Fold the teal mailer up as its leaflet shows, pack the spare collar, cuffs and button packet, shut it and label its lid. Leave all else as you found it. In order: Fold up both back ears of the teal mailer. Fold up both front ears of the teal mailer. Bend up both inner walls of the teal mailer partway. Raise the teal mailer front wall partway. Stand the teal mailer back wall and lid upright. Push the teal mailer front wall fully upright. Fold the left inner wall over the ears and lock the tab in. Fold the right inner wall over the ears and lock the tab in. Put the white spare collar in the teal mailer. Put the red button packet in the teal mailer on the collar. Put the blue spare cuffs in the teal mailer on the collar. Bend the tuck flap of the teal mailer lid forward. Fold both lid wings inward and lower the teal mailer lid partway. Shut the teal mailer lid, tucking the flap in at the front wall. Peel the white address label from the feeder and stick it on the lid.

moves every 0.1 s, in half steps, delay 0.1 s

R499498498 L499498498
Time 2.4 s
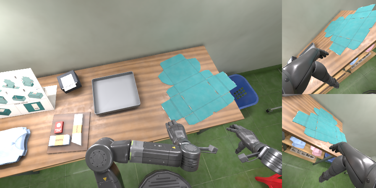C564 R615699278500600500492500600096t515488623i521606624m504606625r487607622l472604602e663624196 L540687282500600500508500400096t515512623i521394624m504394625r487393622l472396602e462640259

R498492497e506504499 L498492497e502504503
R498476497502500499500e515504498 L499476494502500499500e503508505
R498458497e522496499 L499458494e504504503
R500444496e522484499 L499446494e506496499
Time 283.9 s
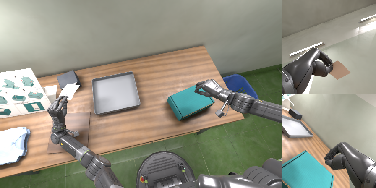C564 R574680340475591532443460572000t515542624i523551625m507551625r490541561l478540555e669635272 L395681332516497599502600503000t515459624i523449625m506448625r490457556l478458551e448702245

L596494492487492501500e595574460
L600494494486490499500e579566437
L600494494487488501500e557554417
L600494494487490501500e535542407
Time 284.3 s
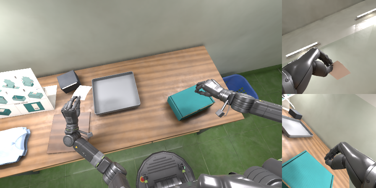C564 R574680340475591532443459572000t515542624i523551625m507551625r490541561l478540555e669635271 L414681331509507599502600493000t515459624i523449625m506448625r490457556l478458551e464715233

L602494493487490501500e519532404
L600494494488490500500e508522413
L598496495488490500500
L599496497486490499500
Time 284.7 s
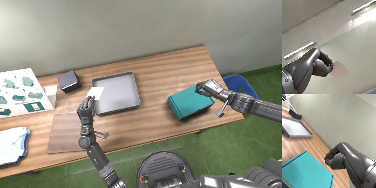C564 R574680340475591532443460572000t515542624i523551625m507551625r490541561l478540555e669635272 L434681331502516599503599484000t515459624i523449625m506448625r490457556l478458551e467720216

L598494498484490500500
L596494499487490501500
L593492498488490500500
L595494497488490500500
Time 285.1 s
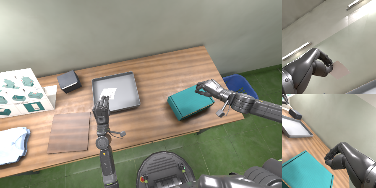C564 R574680340475591532443459572000t515542624i523551625m507551625r490541561l478540555e669635271 L454680331495525597504597475000t515459624i523449625m506448625r490457556l478458551e456717205

L594498495486488499500
L597502496484488500500
L599500497484488500500
L600496499484490500500e533516555
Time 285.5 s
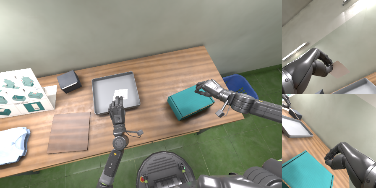C564 R574680340475591532443459572000t515542624i523551625m507551625r490541561l478540555e669635271 L472680330488535593507594466000t515459624i523449625m506448625r490457556l478458551e446712210

L600496499484490500500e552522560
L598496498484490500500e570526559
L598496498484490500500e587528557
L572496498488492500500e571518540
